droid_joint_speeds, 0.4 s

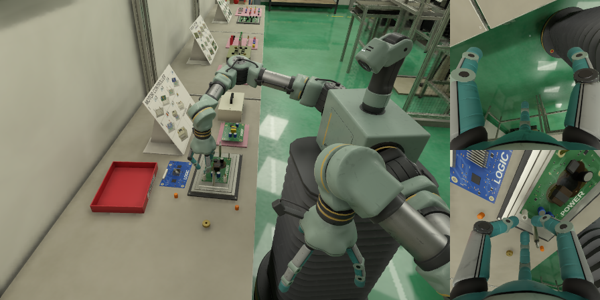R joints 100 31 -107 97 -111 93 47, 515 -149 96, 0 0 -100, -98 19 0, 25, tips 0 -21 146, 18 10 146, -18 10 146. L joints 149 77 -113 122 -119 147 -101, 299 397 311, 0 0 -100, 0 -100 0, 142, tips 0 82 147, 71 -41 147, -71 -41 147. Torso joints 358. Base. Camera 504 694 823, -7 -79 -61, -100 7 1

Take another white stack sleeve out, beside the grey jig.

[-0.03, 0.00, -0.01, 0.00, -0.02, -0.02, 0.01, 0.82, 0.000, 0.000, 0.000, 0.000, 0.000, 0.000, 0.000, 0.000, 0.000, 0.00, 0.00, 0.00, 0.00, 0.00, 0.00, 0.00, 0.00, 0.000, 0.000, 0.000, 0.000, 0.000, 0.000, 0.000, 0.000, 0.000, 0.000, 0.000, 0.000, 0.000]
